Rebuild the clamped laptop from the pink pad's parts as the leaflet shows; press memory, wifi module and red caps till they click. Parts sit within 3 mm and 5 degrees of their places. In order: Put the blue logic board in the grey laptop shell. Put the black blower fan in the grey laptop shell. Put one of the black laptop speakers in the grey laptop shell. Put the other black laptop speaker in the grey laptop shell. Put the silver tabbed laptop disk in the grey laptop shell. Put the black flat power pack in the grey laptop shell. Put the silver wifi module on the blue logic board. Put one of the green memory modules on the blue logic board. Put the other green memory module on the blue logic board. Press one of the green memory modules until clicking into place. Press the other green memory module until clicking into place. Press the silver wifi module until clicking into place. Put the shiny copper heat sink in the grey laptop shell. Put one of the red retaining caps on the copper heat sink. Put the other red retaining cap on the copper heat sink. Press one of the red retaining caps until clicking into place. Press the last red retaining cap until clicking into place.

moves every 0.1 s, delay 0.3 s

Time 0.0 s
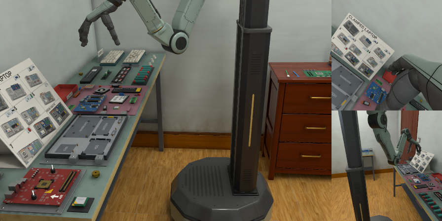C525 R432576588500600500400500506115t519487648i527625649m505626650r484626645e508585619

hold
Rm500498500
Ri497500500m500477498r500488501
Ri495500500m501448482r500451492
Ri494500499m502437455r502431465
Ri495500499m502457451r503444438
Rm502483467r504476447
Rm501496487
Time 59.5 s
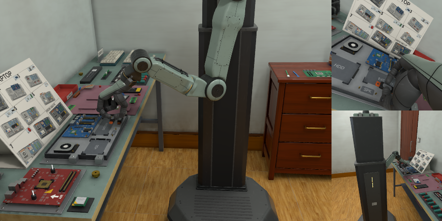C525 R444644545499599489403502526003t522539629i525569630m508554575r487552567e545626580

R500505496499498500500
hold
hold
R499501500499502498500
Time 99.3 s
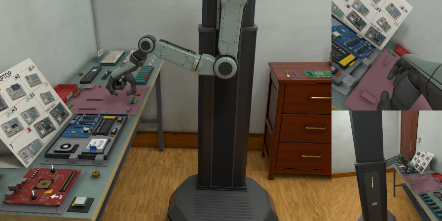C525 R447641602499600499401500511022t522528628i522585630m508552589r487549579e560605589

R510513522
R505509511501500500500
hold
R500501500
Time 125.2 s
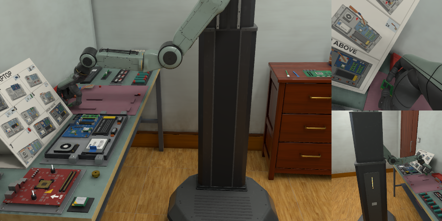C525 R387650602500600499407500537010t522535629i523576631m508553578r487550569e503593591

R518487486501511500500
R526488478501517500500
R531491472501522499500
R533494469501525499500
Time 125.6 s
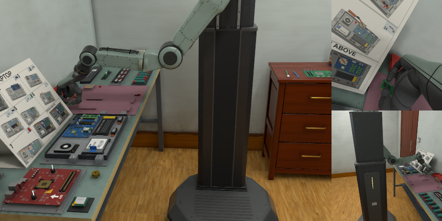C525 R388648601500600500408500540010t522535629i523576631m508553578r487550569e504594590

R531496467501527499500
R527497466501529499500
R522498466502529499500
R517500466502529498500
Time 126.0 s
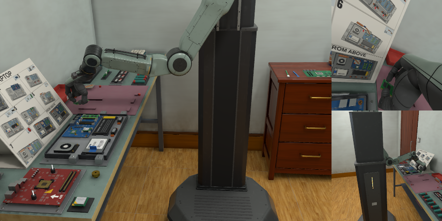C525 R400644590500600501424499566010t522535629i523576631m508553578r487550569e511598582

R511502467501529498500
R506503470501527498500
R502503474501524499500
R499504478500520499500
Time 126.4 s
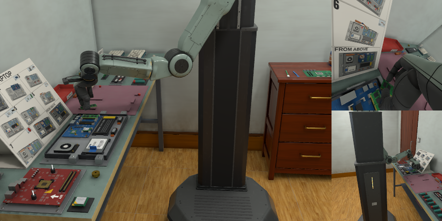C525 R410643575501600502459498591010t522535629i523576631m508553578r487550569e508595572

R498505482500516499500
R497507486500512499500
R497510491500509499500
R499510495499505499500
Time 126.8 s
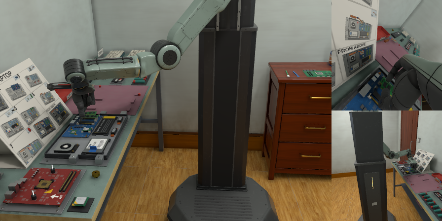C525 R411645564502600503491497600010t522535629i523576631m508553578r487550569e496583562

R500505498499502500500
hold
hold
hold
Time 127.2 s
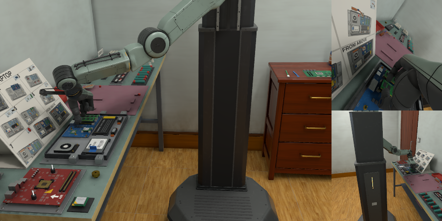C525 R410649559504600503509497600010t522535629i523576631m508553578r487550569e487571557

R500502500
R500504500
R500504500
R500503500
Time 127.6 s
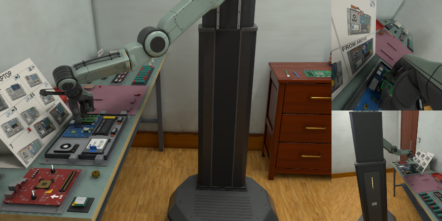C525 R410649559504600502510497600010t522535629i523576631m508553578r487550569e487571557

R500502500
R500501500
hold
hold
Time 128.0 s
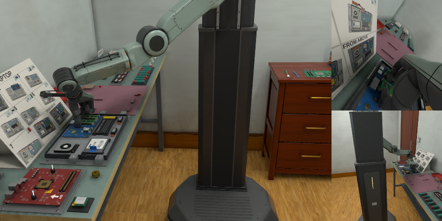C525 R410651559504600502509497600010t522535629i523576631m508553578r487550569e486570557

R500501500t500502499i500498499
Rt499500500i500499500
R500502500t500499500i500501500
hold
Rt501498500i500502500
